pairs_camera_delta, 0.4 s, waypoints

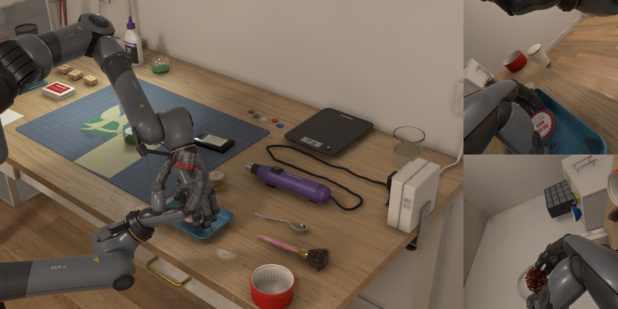R -91 29 1271, 26 -96 -8, 95 27 -12, 42, tips 15 16 124, 26 75 125, 6 73 125, -14 43 56. L -92 147 1518, -2 87 50, -54 -43 72, 48, tips 17 -14 124, 26 -78 125, 6 -79 123, -15 -72 121. Camera 1710, -3 -85 -53

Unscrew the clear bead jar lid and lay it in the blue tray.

R: position x=+1 y=+0 z=+0 grip=-15 thumb thumb_x=+7 thumb_y=+49 thumb_z=-18 index index_x=-2 index_y=-26 index_z=-7 middle middle_x=+0 middle_y=-25 middle_z=-10 ring ring_x=+0 ring_y=+0 ring_z=+0 | L: position x=+0 y=+3 z=+3 rotation rx=+0.1 ry=-0.4 rz=+0.4 grip=+6 thumb thumb_x=+0 thumb_y=+4 thumb_z=+0 index index_x=+0 index_y=-3 index_z=+0 middle middle_x=+0 middle_y=-3 middle_z=+0 ring ring_x=+0 ring_y=-4 ring_z=+0
